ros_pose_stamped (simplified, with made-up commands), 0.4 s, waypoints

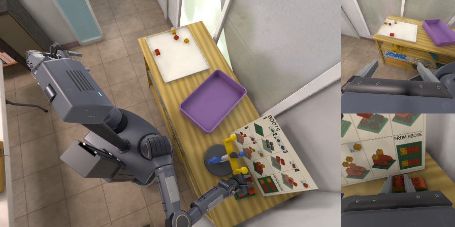R 226 -730 67, 60 -59 -54, -70 -72 0, 30. L 216 423 317, 71 -34 -62, -43 -90 0, 110. Base. Camera -43 -319 1156, 31 18 -94, 55 -83 2
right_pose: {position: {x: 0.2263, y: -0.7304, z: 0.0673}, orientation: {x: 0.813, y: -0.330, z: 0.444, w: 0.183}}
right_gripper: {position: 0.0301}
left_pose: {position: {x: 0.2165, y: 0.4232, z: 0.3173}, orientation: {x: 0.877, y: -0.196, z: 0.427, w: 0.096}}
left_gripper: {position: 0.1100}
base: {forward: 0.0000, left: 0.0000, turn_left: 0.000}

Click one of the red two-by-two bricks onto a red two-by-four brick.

right_pose: {position: {x: 0.2262, y: -0.7308, z: 0.0657}, orientation: {x: 0.813, y: -0.329, z: 0.443, w: 0.184}}
right_gripper: {position: 0.0441}
left_pose: {position: {x: 0.2169, y: 0.4237, z: 0.3172}, orientation: {x: 0.878, y: -0.196, z: 0.427, w: 0.097}}
base: {forward: 0.0001, left: 0.0001, turn_left: 0.000}
